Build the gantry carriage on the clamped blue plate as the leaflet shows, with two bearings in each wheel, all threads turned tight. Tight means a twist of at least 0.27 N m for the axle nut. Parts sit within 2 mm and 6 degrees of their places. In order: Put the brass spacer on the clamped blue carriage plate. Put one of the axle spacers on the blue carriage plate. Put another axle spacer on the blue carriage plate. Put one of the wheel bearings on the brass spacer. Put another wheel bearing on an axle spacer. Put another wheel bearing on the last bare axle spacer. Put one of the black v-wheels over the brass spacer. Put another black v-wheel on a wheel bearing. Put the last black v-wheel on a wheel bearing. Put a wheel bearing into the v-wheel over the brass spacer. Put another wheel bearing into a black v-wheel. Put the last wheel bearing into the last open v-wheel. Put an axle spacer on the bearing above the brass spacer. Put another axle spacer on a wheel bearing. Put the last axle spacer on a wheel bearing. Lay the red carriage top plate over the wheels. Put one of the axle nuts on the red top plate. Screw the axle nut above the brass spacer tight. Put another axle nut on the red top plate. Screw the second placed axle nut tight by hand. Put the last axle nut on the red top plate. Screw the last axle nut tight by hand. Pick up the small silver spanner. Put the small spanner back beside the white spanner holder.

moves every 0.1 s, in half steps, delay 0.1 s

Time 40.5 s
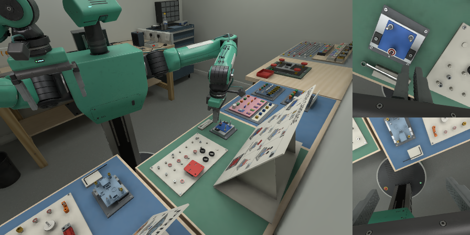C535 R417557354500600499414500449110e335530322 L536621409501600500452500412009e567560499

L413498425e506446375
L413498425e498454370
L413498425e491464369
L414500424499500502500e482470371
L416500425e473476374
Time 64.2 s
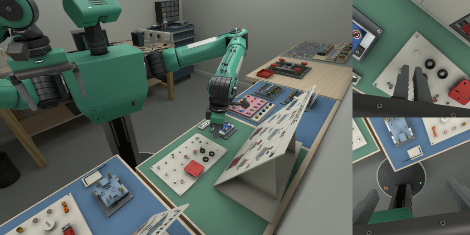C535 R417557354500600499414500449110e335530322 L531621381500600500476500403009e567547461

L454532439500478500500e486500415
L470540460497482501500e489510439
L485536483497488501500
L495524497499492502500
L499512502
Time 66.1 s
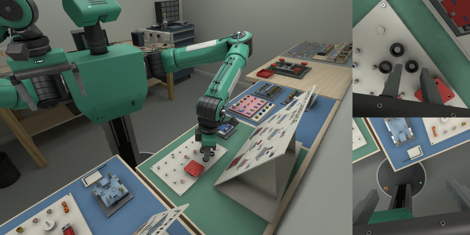C535 R417557354500600500414500449110e335530322 L522631369500600500493500400030e565549447

L499500502
L497504501
L497508501
L497512501
L497516501
L499518502
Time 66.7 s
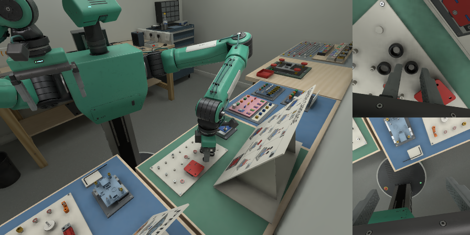C535 R417557354500600500414500449110e335530322 L522633369500600500493500400030e565550446

L499514502
L499506502
hold
hold
L499498502498500499470
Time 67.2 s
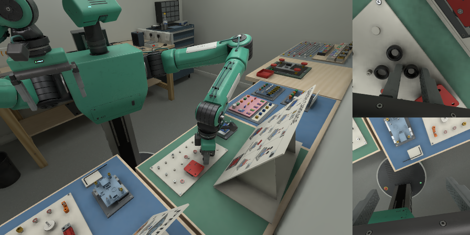C535 R417557354500600500414500449110e335530322 L522636369500600500493500400030e565552445

hold
hold
hold
L499492502
L499480502
L502462508
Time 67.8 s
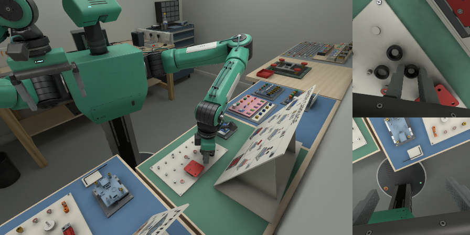C535 R417557354500600500414500449110e335530322 L522636369500600499493499400022e565551446

L507444517e498474523
L517438536
L528446558
L537462577
L543478588503498499500
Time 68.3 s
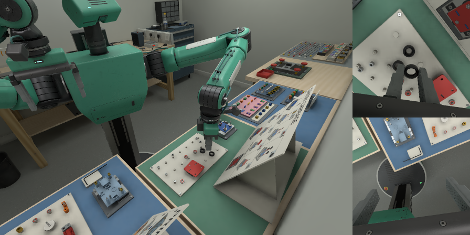C535 R417557354501600500414500449110e335530322 L527622378500600498493498400022e567547463

L544490594e508520605
L544496594e503528609
L544498594e496536611
L544498594
L540498586
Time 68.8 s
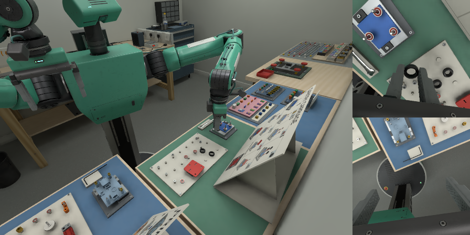C535 R417557354500600500414500449110e335530322 L539620404500600499494499400022e567557495

L535502573
L526506554501500498500
L514510532
L505508513
L499504504
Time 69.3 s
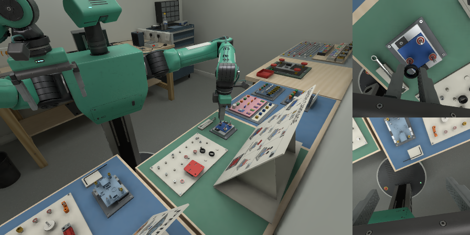C535 R417557355500600500414500449110e335530322 L546621418500600499494499400022e564565509

hold
hold
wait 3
L498498499
hold
hold
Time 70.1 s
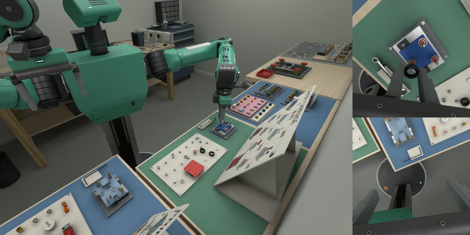C535 R417557354500600500414500449110e335530322 L546622418500600499494499400022e563566510

hold
L497508501
L497520501
L497524501
L497524501
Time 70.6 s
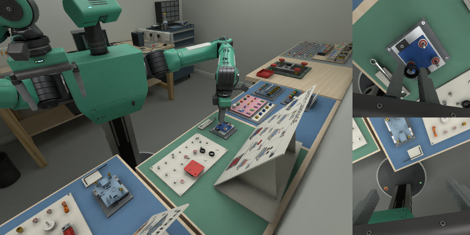C535 R417557354500600500414500449110e335530322 L546626418500600499494499400022e564566509

L497518501
L499512502
L499510502
L499508502
hold
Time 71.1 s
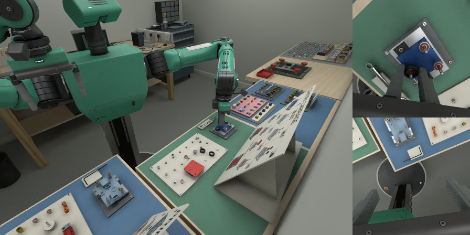C535 R417557354500600500414500449110e335530322 L546630418500600499494499400022e564567509

L497500501
hold
hold
L497500501500500500510
L497500501500500500507
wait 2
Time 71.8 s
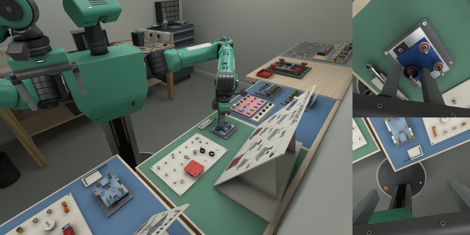C535 R417557354500600500414500449110e335530322 L546630418500600499494499400030e564567509

L498490503
L499478502
L498468499
L496460495
L489462480
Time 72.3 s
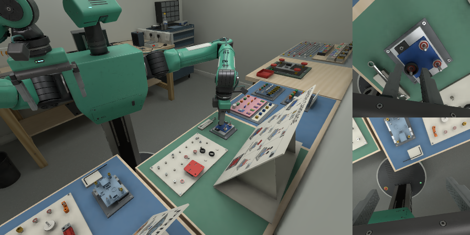C535 R417557354500600500414500449110e335530322 L546626418500600499494499400029e564566509

L479474456
L469486432
L463494416e520444394
L462498408
L460500407
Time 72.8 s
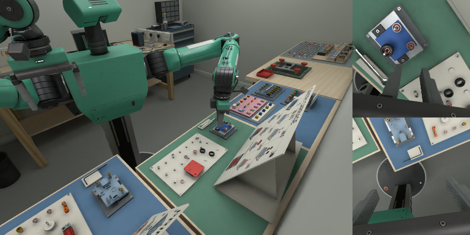C535 R417557354500600499414500449110e335530322 L540621404500600500494500400029e568557492

L459506411
L461512412
L466524426
L474536446e494500428
L486538468e496506453
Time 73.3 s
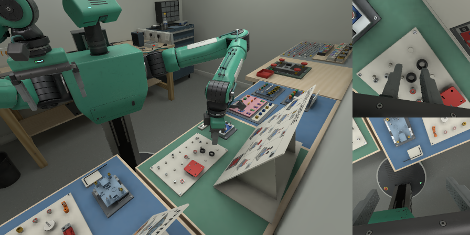C535 R417557354500600500414500449110e335530322 L531624380501600500494500400029e568550463

L494530488e499508477
L498518499
L499504502
hold
hold
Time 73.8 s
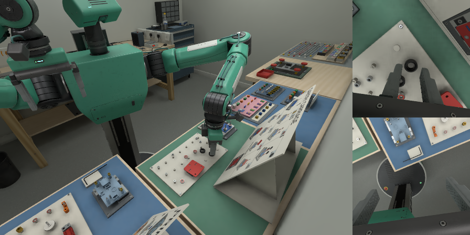C535 R417557354500600500414500449110e335530322 L529631376501600500494500400029e567551456

hold
hold
hold
L501498503
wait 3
L499510502
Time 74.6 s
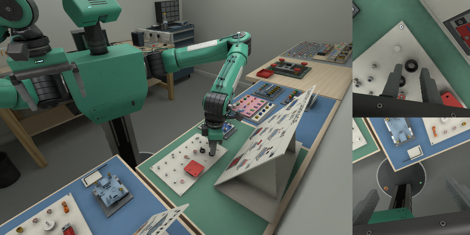C535 R417557354500600500414500449110e335530322 L529631376501600500494500400029e567551456

L499522502
L499524502
L499518502
L497510501
hold
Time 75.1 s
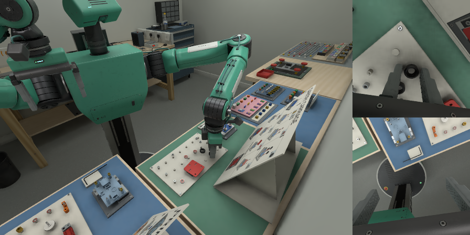C535 R417557354500600500414500449110e335530322 L529636376501600500494500400029e568553455

hold
hold
L499498502500500500470
hold
hold
hold
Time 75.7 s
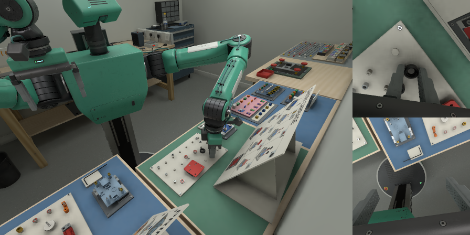C535 R417557354500600500414500449110e335530322 L529636376501600500494500400022e568553455

L499490502
L499476502
L504458508
L512438518
L524436536e502480553
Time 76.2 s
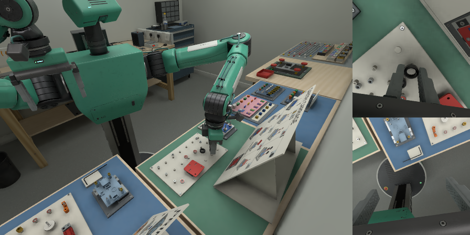C535 R417557354500600500414500449110e335530322 L530628377501600499494499400022e568551459

L539448559e504490578
L553466578e505510598
L559482587e504528607
L562492589e498536608
L562496589e490538605
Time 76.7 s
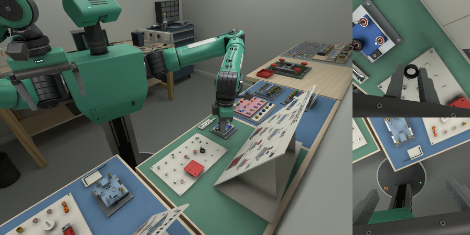C535 R417556354501600500414500449110e335530322 L543620395500600499494499400022e569553481

L557500583e486540595
L549502573e484538576
L537504555
L522510532
L509510516
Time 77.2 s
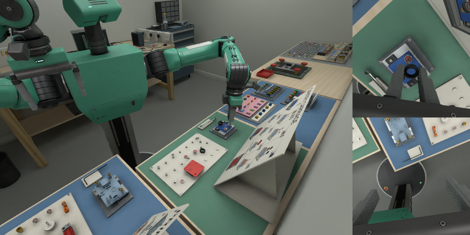C535 R417557355500600500414500449110e335530322 L556621414500600499494499400022e565563506

hold
hold
hold
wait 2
L497498498
hold
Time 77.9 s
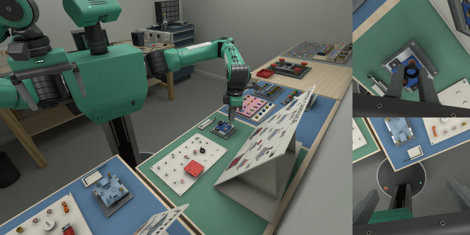C535 R417557354500600500414500449110e335530322 L557622415500600499494499400022e564565507

hold
hold
L496508502
L496520502
L497524501
L500524500
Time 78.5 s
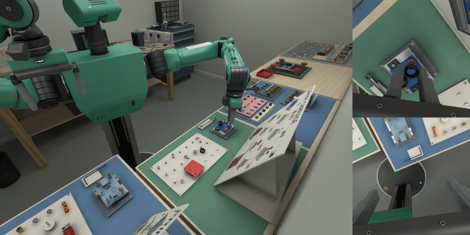C535 R417557354500600500414500449110e335530322 L556624415500600499494499400022e564565507

L499520502
L497512501
L497508501
L499508502
hold
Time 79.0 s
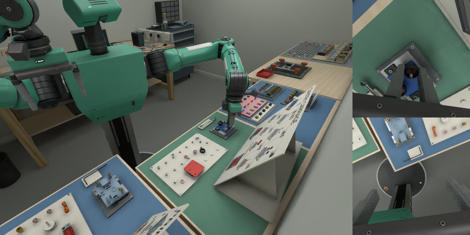C535 R417557354500600500414500449110e335530322 L556630414500600499494499400022e565566507

hold
hold
L497500501500500500510
L497500501500500500507
hold
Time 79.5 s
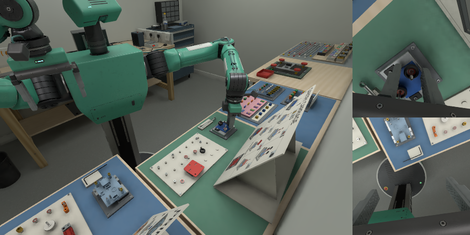C535 R417557354500600500414500449110e335530322 L556630414500600499494499400029e565566507

hold
L499490502
L499476502
L496464499500502500500
L492458494500504500500
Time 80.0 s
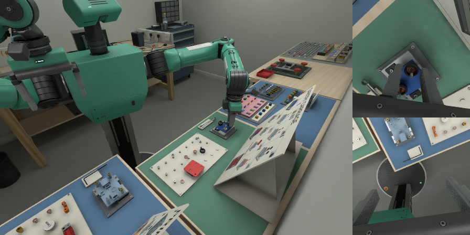C535 R417557354500600500414500449110e335530322 L557627415500600499494499400029e565566507

L478462482500508500500
L459476462500516500500e513464450
L439488443500524500500
L427494433500528500500
L422498429500532500500
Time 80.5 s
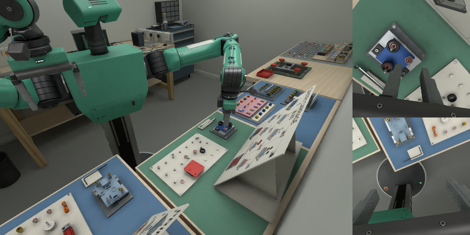C535 R417557354500600500414500449110e335530322 L544621403500600500476500403029e568557492

L421498428498534499500
L422504429498532499500e502464392
L424512430499532502500e496470390
L433522439499532502500e492486399
L449536455500528500500e494504421
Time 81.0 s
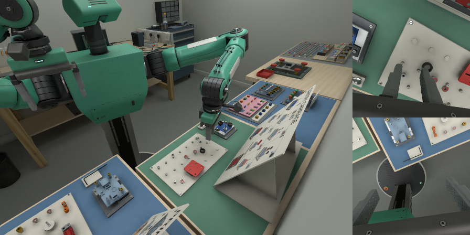C535 R417557354500600500414500449110e335530322 L525624384500600500447500415029e568549463

L468538473500522500500e496510446
L485530490497514501500e498510474
L496518499497508501500
hold
L499500502
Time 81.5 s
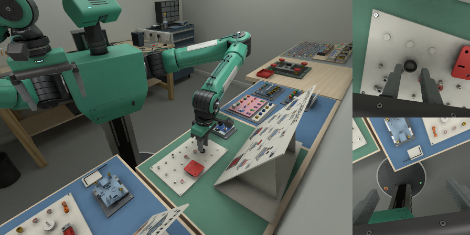C535 R417557354500600500414500449110e335530322 L520631380500600499437500422029e567551456

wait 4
L501498503
hold
hold
hold
L499510502
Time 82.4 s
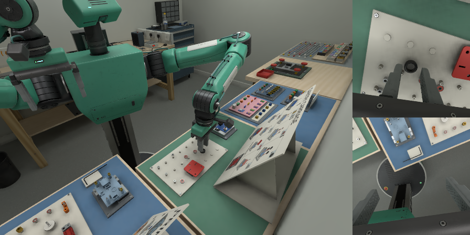C535 R417557354500600500414500449110e335530322 L521631380500600499437500422029e567551456

L501522503
L501524503
L499520502
L497510501
hold
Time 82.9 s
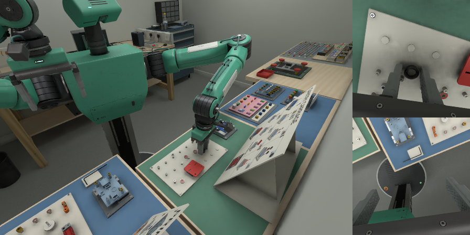C535 R417557354500600500414500449110e335530322 L521636380500600499437500422029e568553456

hold
L499498502500500500470
hold
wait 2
L499496502
L499486502
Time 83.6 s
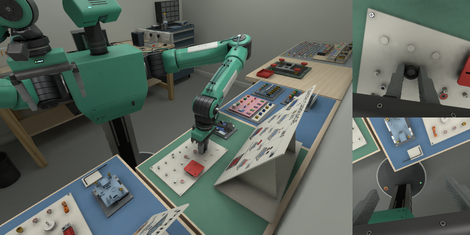C535 R417557354500600500414500449110e335530322 L521636380500600499437500422023e568554455

L501472503500498500500
L505452506500492500500
L514438515500486500500e498476528
L530440530500478500500e502482553
L546452546500472500500e504494571
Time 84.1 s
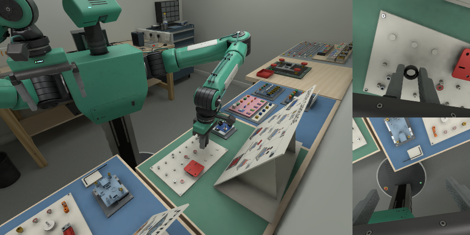C535 R417557354500600500414500449110e335530322 L523625382500600499444499417023e568549464

L561472559500468500500e504508586
L569486565501464498500
L571494569503464499500
L568496567502466501500
L559500558500468500500
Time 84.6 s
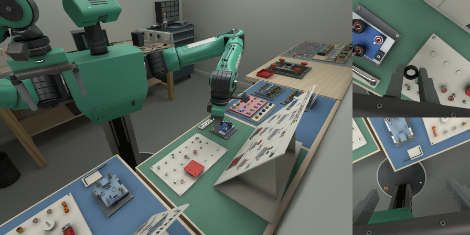C535 R417557354500600500414500449110e335530322 L541620399500600499472499404023e568556490

L547504547501472498500
L530508530501478498500
L514510515501484498500
L503508507
hold
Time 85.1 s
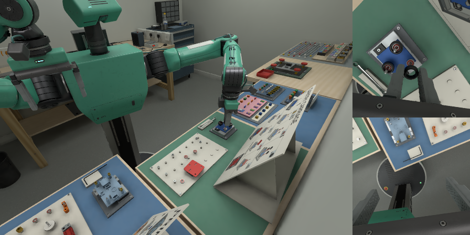C535 R417557354500600500414500449110e335530322 L550622408500600500493500400023e567561499

hold
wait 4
L497496501
hold
hold
hold
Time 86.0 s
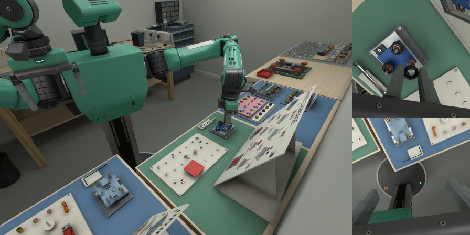C535 R417557354500600500414500449110e335530322 L550622408500600500493500400023e567561499

L497510501
L496520499
L497526501e502498494
L497526501
L497518501
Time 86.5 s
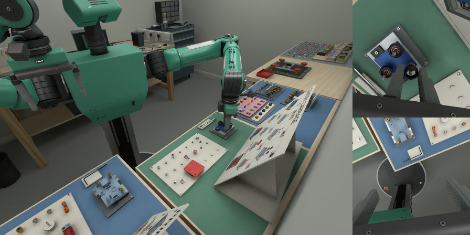C535 R417557354500600500414500449110e335530322 L550628407500600500493500400023e567561498

L499512502
L499510502
L497508501
hold
hold
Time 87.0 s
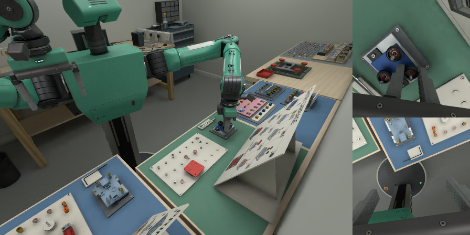C535 R417557354500600499414500449110e335530322 L550630408500600500493500400023e567561498

L497502501500500500510
L497502501500500500507
hold
L499496502
L499490502
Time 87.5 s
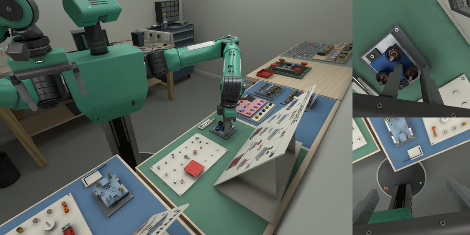C535 R417557354500600500414500449110e335530322 L550631407500600500493500400030e567562497

L497478501
L496466499
L494458498
L480464486
L458474469e507472454
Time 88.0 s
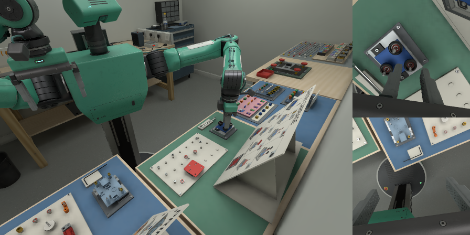C535 R417557355500600499414500449110e335530322 L548623406500600500493500400030e567560497

L438486452e509462431
L424494445e507460412
L417498440499500502500e504466403
L416500439e498466397
L417504440e492468395
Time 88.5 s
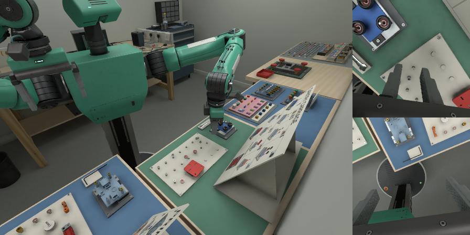C535 R417557354500600500414500449110e335530322 L528621391500600500493500400030e568549473

L420510440
L430522449
L447534464
L467536477
L484530491
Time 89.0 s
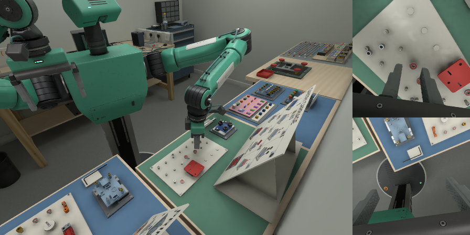C535 R417557354500600500414500449110e335530322 L513627379500600500493500400030e566547453

L496518499
hold
hold
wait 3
L501498503
hold
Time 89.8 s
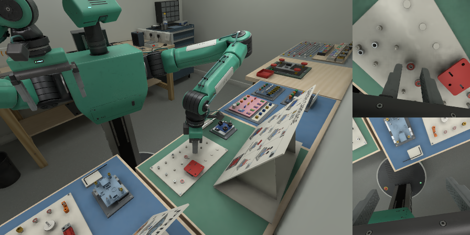C535 R417557354500600500414500449110e335530322 L512631378500600500493500400030e566549449

hold
hold
L499502502500500500492
L501506503
L501508503
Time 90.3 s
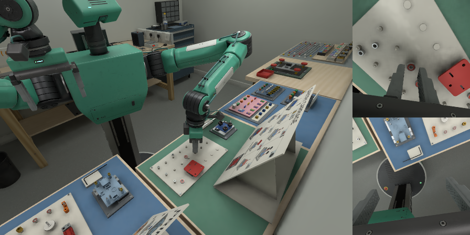C535 R417557354500600500414500449110e335530322 L512631379500600500493500400022e566549450

L499510502
L499512502
L499514502e498502492
L499508502
hold
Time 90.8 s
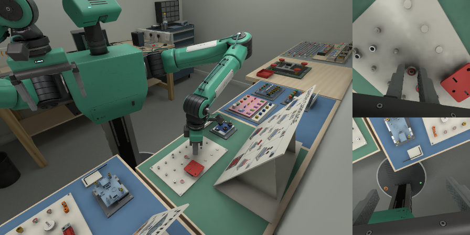C535 R417557354500600500414500449110e335530322 L512635379500600500493500400022e566550449

hold
L499500502500500500478
hold
L499498502
hold
L499490502
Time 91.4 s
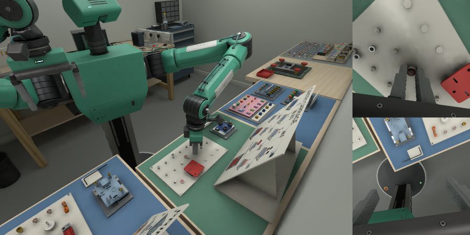C535 R417557354500600500414500449110e335530322 L512635379500600500493500400014e566550449

L499476502
L506458509
L518442523
L534444543
L552458565e512500596
